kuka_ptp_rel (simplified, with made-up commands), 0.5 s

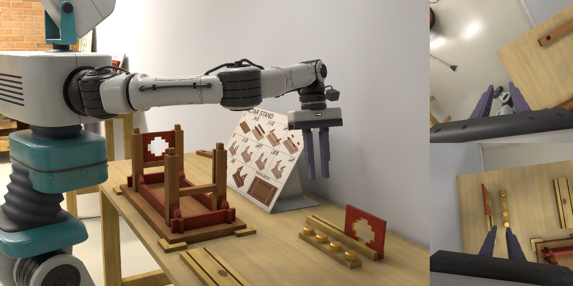R joints 100 63 -98 73 -97 98 -49, 488 -527 173, -7 -20 -98, -85 53 -5, 26. L joints 102 95 -94 125 -87 97 -100, 310 420 160, 0 0 -100, 77 -64 0, 43. Torso joints 339. Base. Camera -432 -1102 494, 68 70 -22, 72 -69 1

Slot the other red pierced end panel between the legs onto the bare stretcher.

R: PTP_REL {A1 -3.94, A2 -5.83, A3 -3.00, A4 -25.48, A5 -1.03, A6 -8.34, A7 -32.50}
L: PTP_REL {A1 0.23, A2 -0.02, A3 0.27, A4 -0.05, A5 0.27, A6 0.41, A7 0.00}
SET_torso({t1 -2.4})
